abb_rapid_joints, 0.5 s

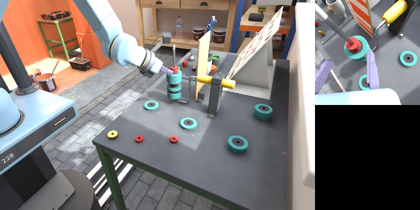R joints -43 35 -5 121 141 38 7, 481 397 153, 45 67 -59, 83 -56 0, 71. Torso joints 467. Camera 759 -153 452, -42 70 -58, 87 48 -5
MoveAbsJ [-42.7,35.1,-4.8,121.5,141.1,38.1,7.2], vmax, fine, tool0;
g_MoveTo 71.1;
Set_torso [467.1];

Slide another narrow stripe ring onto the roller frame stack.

MoveAbsJ [-38.4,44.1,-8.0,125.0,141.5,52.6,-1.8], vmax, fine, tool0;
g_MoveTo 71.7;
